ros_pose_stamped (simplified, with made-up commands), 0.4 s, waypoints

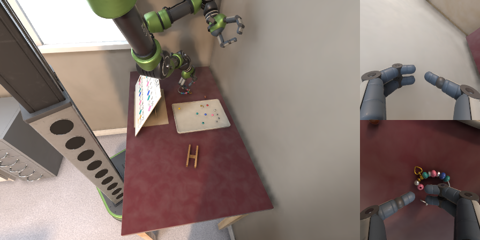R 565 45 21, 1 0 -100, -99 12 -1, 17, tips 0 -18 129, 12 17 130, -12 16 131. L 614 -195 422, 10 -99 -12, -44 7 -90, 16, tips 0 17 129, 12 -16 130, -12 -16 130. Base. Camera -34 -595 732, 41 49 -77, 78 -62 2
right_pose: {position: {x: 0.5646, y: 0.0454, z: 0.0213}, orientation: {x: -0.664, y: 0.748, z: -0.002, w: 0.003}}
right_gripper: {position: 0.0171}
right_thumb: {thumb_x: 0.0000, thumb_y: -0.0178, thumb_z: 0.1290}
right_index: {index_x: 0.0115, index_y: 0.0166, index_z: 0.1305}
right_middle: {middle_x: -0.0115, middle_y: 0.0164, middle_z: 0.1311}
left_pose: {position: {x: 0.6139, y: -0.1949, z: 0.4218}, orientation: {x: 0.201, y: -0.722, z: 0.653, w: 0.110}}
left_gripper: {position: 0.0156}
left_thumb: {thumb_x: 0.0000, thumb_y: 0.0167, thumb_z: 0.1291}
left_index: {index_x: 0.0115, index_y: -0.0162, index_z: 0.1305}
left_middle: {middle_x: -0.0115, middle_y: -0.0159, middle_z: 0.1304}
base: {forward: 0.0000, left: 0.0000, turn_left: 0.000}

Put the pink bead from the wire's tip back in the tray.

right_pose: {position: {x: 0.5643, y: 0.0466, z: -0.0001}, orientation: {x: -0.663, y: 0.749, z: -0.009, w: 0.012}}
right_gripper: {position: 0.0173}
right_thumb: {thumb_x: 0.0000, thumb_y: -0.0170, thumb_z: 0.1289}
right_index: {index_x: 0.0115, index_y: 0.0159, index_z: 0.1305}
right_middle: {middle_x: -0.0115, middle_y: 0.0157, middle_z: 0.1311}
left_pose: {position: {x: 0.6139, y: -0.1948, z: 0.4219}, orientation: {x: 0.202, y: -0.722, z: 0.653, w: 0.110}}
left_gripper: {position: 0.0157}
left_thumb: {thumb_x: 0.0000, thumb_y: 0.0168, thumb_z: 0.1291}
left_index: {index_x: 0.0115, index_y: -0.0163, index_z: 0.1304}
left_middle: {middle_x: -0.0115, middle_y: -0.0160, middle_z: 0.1304}
